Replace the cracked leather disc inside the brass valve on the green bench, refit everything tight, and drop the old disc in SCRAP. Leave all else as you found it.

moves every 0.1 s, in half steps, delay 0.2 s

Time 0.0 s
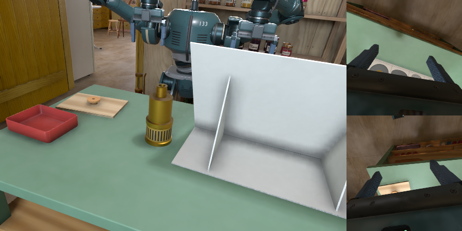C527 R479549495500600500599500483110e418508538 L567550446499600499598500482110e617507502

hold
B504498504
B514494514
B527488528
B540483540
B549480549
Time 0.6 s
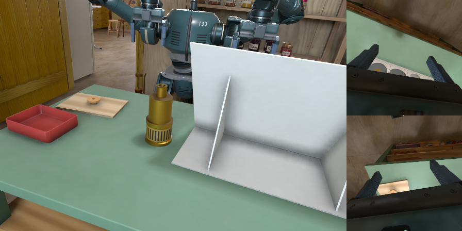C527 R479549491500600500599500486110e417508534 L569549444499600499599501485110e617507501

B555478554
B556478555
B553479552
B546482546
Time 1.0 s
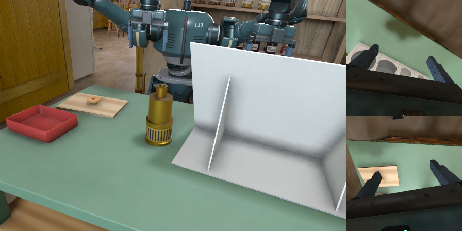C527 R482549464500600500600500500110e415508501 L578550431499600499600501500110e616507496

B535486536
B522491524
B509496510
hold
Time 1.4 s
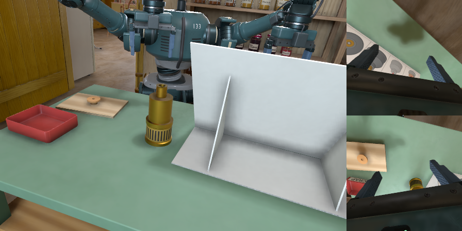C527 R487549442500600501599500513110e417508467 L587550421500600499599501513110e617507490

hold
hold
hold
hold
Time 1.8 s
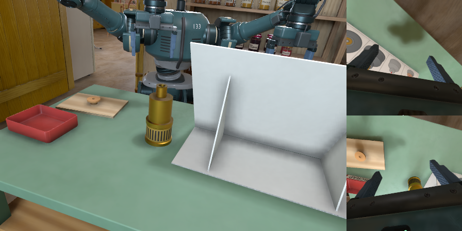C527 R488549441500600500599500514110e417508463 L587550421500600499599501513110e617507490

R501500488500512500470 L500500500500544500486
R502500476500526500500 L500500500500588500500
R503500468500534500500 L500500500500604500500e504510496
R503500464500536500500 L500500500500606500500
R501500462500538500500 L500500500500608500500
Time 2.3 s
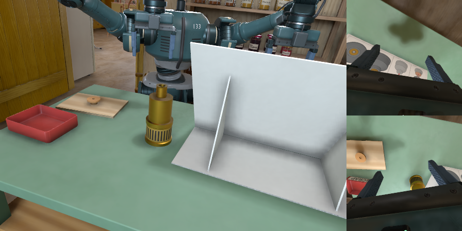C527 R488549438500600500600500505099e418508462 L587550421500600499598500482100e618509489

R503500464500538500500 L502500500500606500500e504510500
R503500464500538500500 L500500500500604500500
R503500464498538500500 L500498500500606500500
R503500464498538500500 L500500500500606500500e502508496
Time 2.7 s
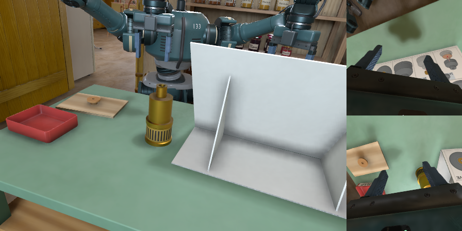C527 R489549430500600501597500477080e421507461 L588550421499600499557500418096e618511488

R503500464500538500500 L500502500500604500500
R503500466500536500500e520492496 L500500500500604500500
R503500464500536500500 L498502498498600498500
R503498464498538500500 L480510498490572495500e506506503
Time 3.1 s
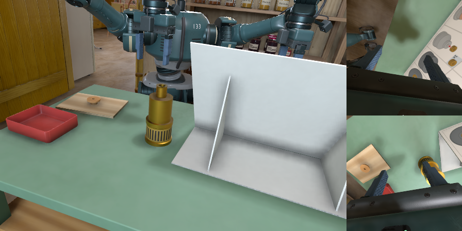C527 R490549422500600500587500450080e425506459 L587550421499600500482499402096e619513487

R501500464498538500500 L461518493481538494500e507500507
R501500464500538500500 L449522492475524492500
R503500464500538500500 L447522491473520490500
R503500464500538500500 L447522491471522488500
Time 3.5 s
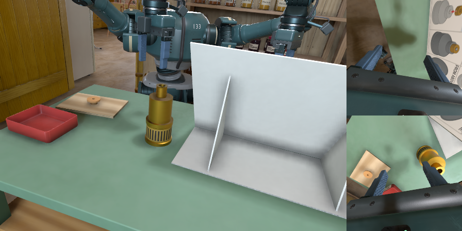C527 R490549415500600500569500428080e430505458 L583552420502600492434495425096e620515488

R503500466498536500500 L447520491473522488500
R501500468498532500500 L447518491473522490500
R502500472500534500500 L449518490471520490500e496496496
R501500484500562500500 L449516490469520491500
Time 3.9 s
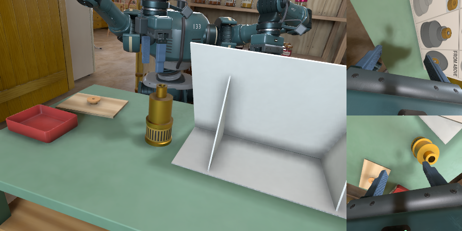C527 R491549407500600500546500411080e435506456 L572556418507596471422487439096e620516488

R502500496498592500500 L449512490469520491500
R500500500498604500500e507482509 L447512491471520488500
R500500500500608500500 L445512491471520488500
R500498500500610500500 L443512491471520490500
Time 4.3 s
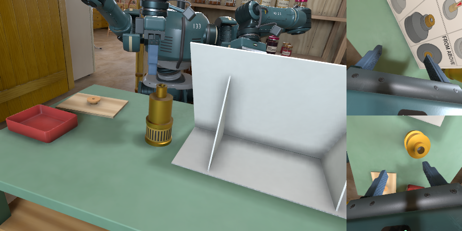C527 R491549403500600500502500400080e438505455 L561560416508586450413481455096e619515486

R500498500498608500500 L439512491471520490500
R500500500498608500500e507482509 L435512492471520490500
R500500500500608500500 L429514492469522491500
R500500500500608500500 L427516494471522490500e457504468
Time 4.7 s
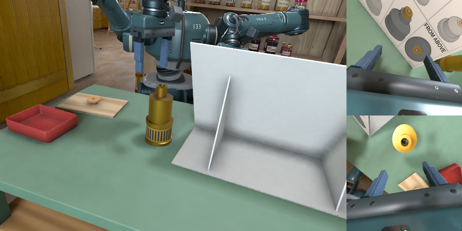C527 R491549403500600500429500429080e440502457 L548562414506572431406481472096e614516482

R500500500498610500500 L421516493473522490500
R500500500498610500500 L417518493473522490500
R500500500500602498500 L417520493473524490500
R500500500500578500500e500498502 L413520495471524490500
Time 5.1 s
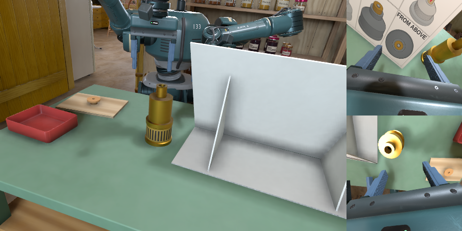C527 R491549403500600500400500503080e442498459 L532566413498556417402485492096e605517474

R500500500500548500500 L413520495471524490500
R500500500500524500500 L411522496473522492500
L415520495475520492500
L436516498479516494500
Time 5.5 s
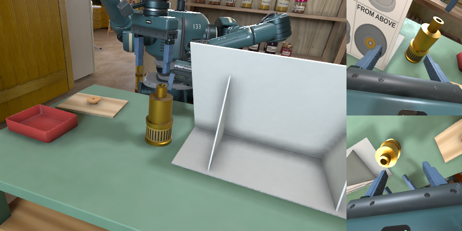C527 R491549403500600500418500558080e442497460 L513570412486538409401493512096e591522466

L462510499486510497500
L482504500494506499500
hold
hold
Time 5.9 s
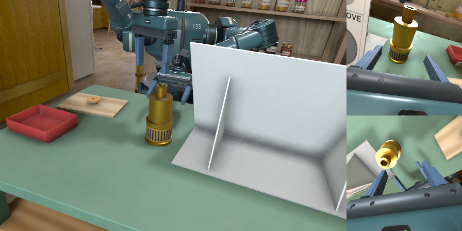C527 R491549403500600500420500560080e442497460 L499574411477525406403500524096e580528462

hold
R509504487500508500500 L501504492500500500497
R520506474500516500500 L503510484500500500497
R527510466500518500500 L504518472
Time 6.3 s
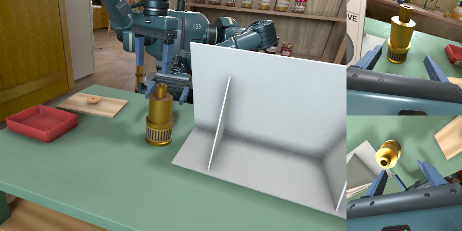C527 R491549403500600500420500560080e442497460 L499574411476524406403500525096e580528462

R527510464500520500500 L503522464e494512497
R523508468500520500500 L501522462e492510497
R520506472500522500500 L499518464
R513504483498546500500 L499516468
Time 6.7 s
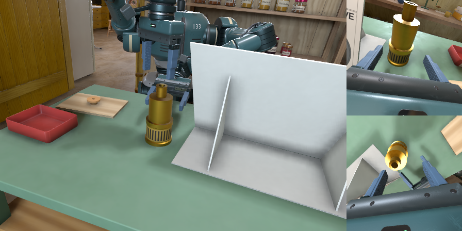C527 R496550396500600500429500570080e451501456 L499577405476524406403500525093e580530462

R505502494498574500500e508508495 L497512470
R500498500498588500500 L496510472
R498500500500590500500 L493510470
R500500500500588500500e498502498 L493510470
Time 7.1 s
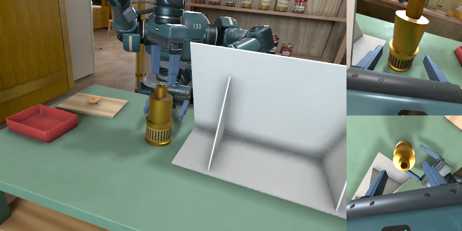C527 R499551392500600500457500590080e457504455 L499580398476524406403500525093e578532461

R500500500500586500500 L492510473
R498500500500566500500 L494508476
R500500500500542500500 L494506482
R502500500500520500500
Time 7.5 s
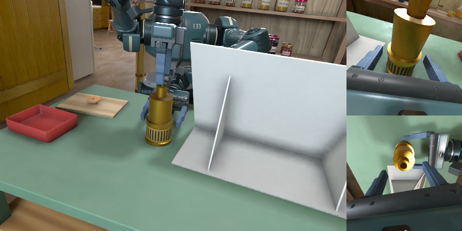C527 R499551392500600500521500598080e457504454 L497583392476524406403500525093e575535460

hold
hold
hold
R500518500500500500496 L499502488
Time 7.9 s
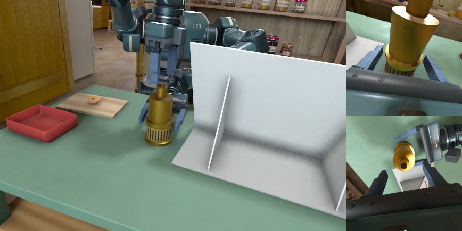C527 R499551392500600500540500592080e458504454 L496583390476524406403500525093e574536460

R500536500 L498504480500500500470
R500556498 L499504484
R502564498
R502562498
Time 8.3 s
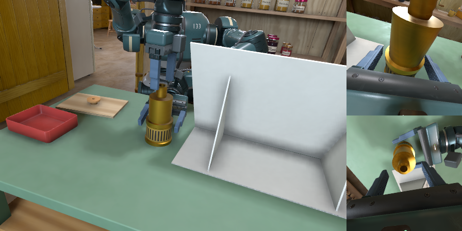C527 R499556392500600500540500592076e456505454 L496584387476524406403500525088e574537460

R500550498
R500542500
R500532500
R500520502
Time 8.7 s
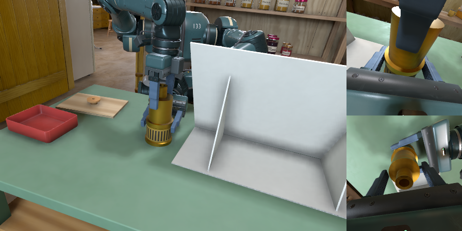C527 R499569392500600500540500592076e454509452 L496584387476524406403500525074e573537460

hold
hold
R500498500500498500477
hold
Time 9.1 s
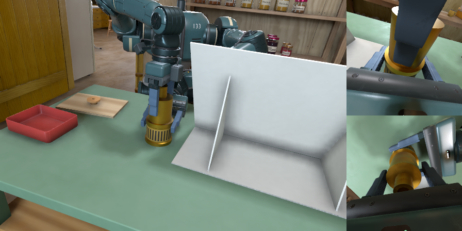C527 R499572392500600500540500592076e454510451 L496584387476524406403500525074e573537460

hold
hold
R500500500
hold
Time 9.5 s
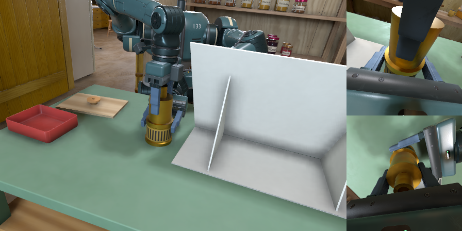C527 R499572392500600500539500592062e454510451 L496584387476524406403500525074e573537460

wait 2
R499494508 L499494510
R496486520 L496488520
R489484537 L489484537
R488484549 L486484549
R487484557498500500500 L487488559
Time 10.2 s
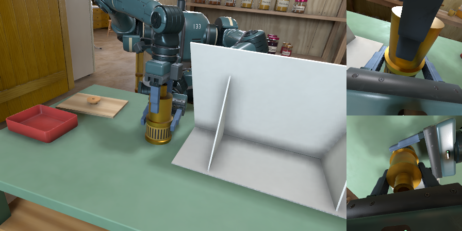C527 R498572395500600501539499592062e452509452 L496583390476525406403500525074e574536460

R487488557 L487492557e492488501
R488494545 L488496547
R492500529e483484513 L493504531
R497504514e493490509 L495506516
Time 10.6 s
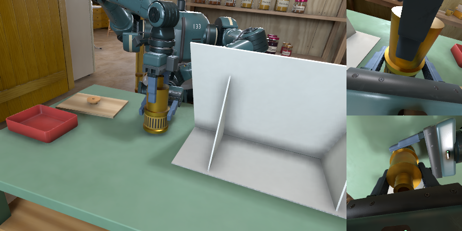C527 R496570407500600500539500592062e442502457 L493582402476524406403500525074e573534460

R499506508e496496504 L499508510
Re498498502 L499504508
R500498502
hold
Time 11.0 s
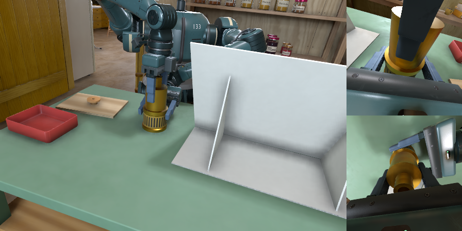C527 R495572410500600500539500592062e440500458 L492584405476524406403500525074e572535460

R500496500
R500496500498494500500
R500496500500456500500
R498496500500412500500
R498496500500392500500 L498500502
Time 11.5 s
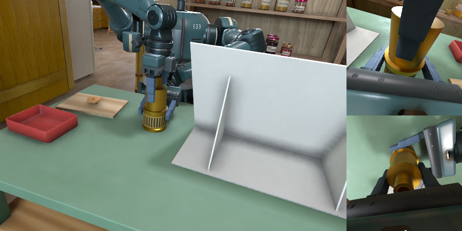C527 R495572410500600500535500594062e440500459 L492584405477525406403500524074e572535460

R498496498500390500500
R500496498500390500500
R500496498500390500500
R500496498500388500500
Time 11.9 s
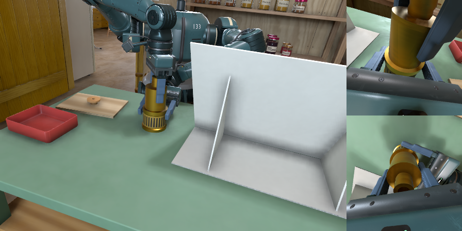C527 R495572410500600500460500591062e437504457 L492584405476525406403500525074e571535460

R500496498500390500500e493516493
R500496498500390500500
R500496498500388500500
R500496498500390500500
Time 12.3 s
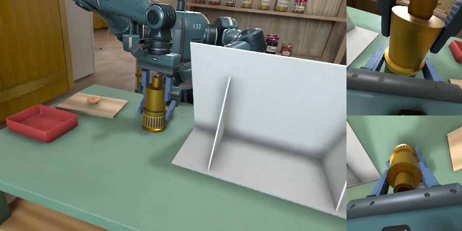C527 R494572410500600500406500533062e434509455 L492584405476525406403500525074e572535460

R500496498500390500500
R502496498500390502500e499514494
R502496498500390502500
R502496498500388500500
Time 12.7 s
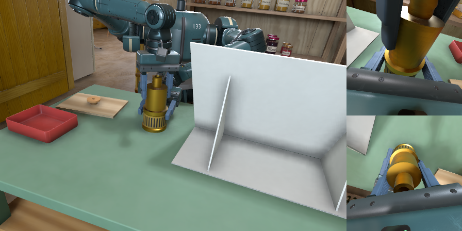C527 R494572410500600500411501455062e432513453 L492584405476525406403499524074e572535460

R500498500500390500500e498512496
R502496500500390500500
R502496500500388502500
R502496500500388502500
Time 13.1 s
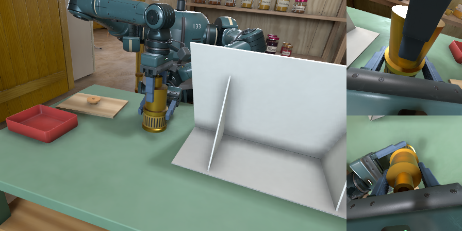C527 R494572410501600500471501404062e431516452 L492584405476524406403500524074e572535460

R502496500498388502500
R502496500498390500500e502510496
R502496502500390502500
R502496502500390502500
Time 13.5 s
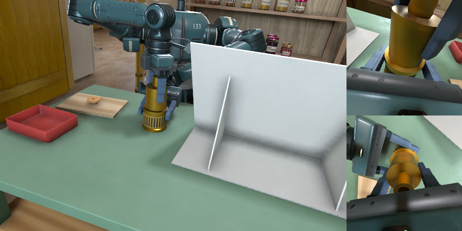C527 R494572410500600500550500413062e431519451 L492584405476524406403500524074e572535460

R502496502498388500500e500506498
R502496500498390500500
R502496500500392500500
R502496500500392500500
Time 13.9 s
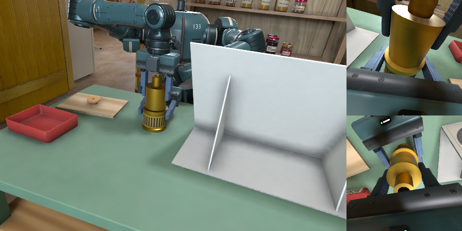C527 R494571410500600500597500477062e431522451 L492584405476524406403500525074e572535460

R500496502498396500500
R500496502498420500500
R500500500498450500510e500498500
R500500500498476500500
